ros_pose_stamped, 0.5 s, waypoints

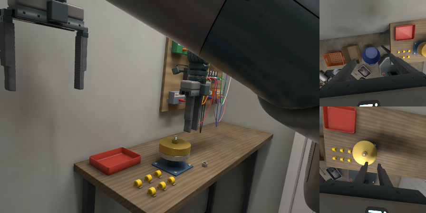R 488 -124 148, 0 0 -100, -3 -100 0, 36. L 588 330 292, 0 0 -100, 0 -100 0, 128. Base. Camera 125 545 349, 60 -78 -18, -78 -62 9
right_pose: {position: {x: 0.4884, y: -0.1237, z: 0.1484}, orientation: {x: 1.000, y: -0.014, z: -0.001, w: 0.001}}
right_gripper: {position: 0.0360}
left_pose: {position: {x: 0.5884, y: 0.3296, z: 0.2922}, orientation: {x: -1.000, y: 0.000, z: 0.001, w: 0.000}}
left_gripper: {position: 0.1280}
base: {forward: 0.0000, left: 0.0000, turn_left: 0.000}

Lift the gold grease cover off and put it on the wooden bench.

right_pose: {position: {x: 0.5225, y: -0.0840, z: 0.1248}, orientation: {x: 1.000, y: -0.010, z: 0.001, w: 0.001}}
left_pose: {position: {x: 0.5880, y: 0.3296, z: 0.2923}, orientation: {x: -1.000, y: 0.000, z: 0.001, w: 0.000}}
base: {forward: 0.0002, left: 0.0001, turn_left: 0.000}
